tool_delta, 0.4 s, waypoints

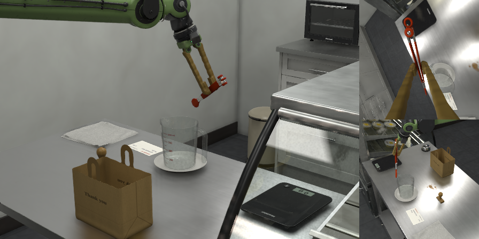R 82 468 1649, 40 92 -2, -80 33 -51, 11. Camera 1657, 0 32 95, 100 1 0

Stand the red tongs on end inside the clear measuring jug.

R468474475509512447489
